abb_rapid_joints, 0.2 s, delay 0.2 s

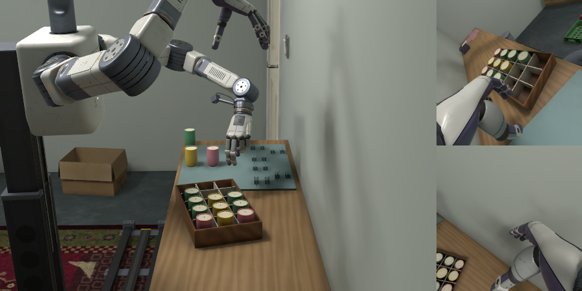R joints 112 52 -67 102 -97 103 -132, 519 -247 549, 0 0 -100, 100 0 0, 96, tips 15 -12 123, 21 106 124, 4 106 125, -13 107 122, -28 104 102. L joints 78 34 -97 80 119 -61 -76, 532 87 125, 1 0 -100, 33 94 0, 60, tips 15 -9 124, 24 -84 126, 7 -84 125, -10 -40 66, -21 -39 60. Torso joints 784. Base. Camera 393 -1598 786, 5 94 -34, 100 -6 -2
T_ROB_R: MoveAbsJ [111.6,51.7,-66.7,102.3,-97.1,102.7,-132.1], vmax, fine, tool0;
T_ROB_R: g_MoveTo 96.0;
T_ROB_R: Set_thumb [14.9,-12.0,123.1];
T_ROB_R: Set_index [21.1,105.7,124.2];
T_ROB_R: Set_middle [3.9,106.3,125.3];
T_ROB_R: Set_ring [-12.5,106.7,121.6];
T_ROB_R: Set_little [-28.1,104.4,102.2];
T_ROB_L: MoveAbsJ [78.5,33.8,-96.9,80.1,119.5,-60.8,-75.7], vmax, fine, tool0;
T_ROB_L: g_MoveTo 59.6;
T_ROB_L: Set_thumb [15.1,-9.5,124.3];
T_ROB_L: Set_index [23.9,-84.4,125.6];
T_ROB_L: Set_middle [6.7,-83.8,125.5];
T_ROB_L: Set_ring [-9.8,-40.3,65.7];
T_ROB_L: Set_little [-21.3,-38.8,59.8];
Set_torso [784.1];
Set_base [0.0,0.0,0.0];

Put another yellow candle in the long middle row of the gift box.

T_ROB_R: MoveAbsJ [111.6,51.7,-66.7,102.2,-97.1,102.8,-132.2], vmax, fine, tool0;
T_ROB_L: MoveAbsJ [77.3,47.3,-95.4,81.1,121.5,-61.6,-78.9], vmax, fine, tool0;
T_ROB_L: g_MoveTo 59.4;
T_ROB_L: Set_thumb [15.2,-9.6,124.3];
T_ROB_L: Set_index [24.0,-84.5,125.7];
T_ROB_L: Set_middle [6.7,-84.2,125.4];
T_ROB_L: Set_ring [-9.8,-40.4,65.9];
T_ROB_L: Set_little [-20.6,-38.9,59.2];
Set_base [0.0,0.1,0.0];
